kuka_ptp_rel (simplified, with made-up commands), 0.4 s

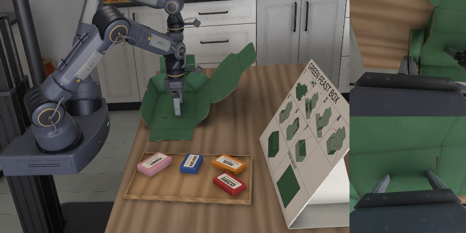R joints -29 55 10 82 -29 60 54, 460 78 15, 0 0 -100, 1 -100 0, 99. L joints 26 19 27 94 -30 71 10, 452 304 125, 0 -1 -100, 0 -100 1, 2. Torso joints 414. Base. Camera 616 -1375 699, -11 89 -45, 99 8 -8

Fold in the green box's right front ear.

R: PTP_REL {A1 -0.74, A2 -3.91, A3 0.41, A4 1.33, A5 1.10, A6 2.63, A7 0.02}
R: GRIP(71.5)
L: PTP_REL {A1 0.39, A2 -0.47, A3 -0.34, A4 -1.18, A5 0.31, A6 1.32, A7 -1.44}
L: GRIP(38.6)
